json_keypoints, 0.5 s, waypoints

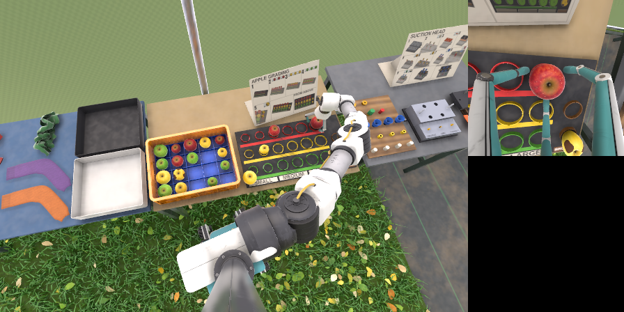R 459 -751 50, 8 -19 -98, -61 -79 10, 83, tips 0 -47 199, 42 25 200, -41 24 199. Base. Camera 27 -35 1252, 33 -13 -93, -39 -92 -1
{"arm": {"points": [448.4, -727.8, 167.6, 489.8, -710.2, 45.0, 427.3, -791.4, 55.5], "thumb": [0.0, -47.1, 198.9], "index": [42.3, 24.8, 199.6], "middle": [-41.0, 24.5, 199.4]}, "base": [0.0, 0.0, 0.000]}

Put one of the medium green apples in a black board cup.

{"arm": {"points": [447.1, -727.1, 169.2, 488.6, -709.4, 46.6, 425.9, -790.8, 57.2], "thumb": [0.0, -47.2, 198.8], "index": [41.5, 23.8, 199.6], "middle": [-41.6, 24.7, 199.4]}, "base": [0.0, 0.1, 0.000]}
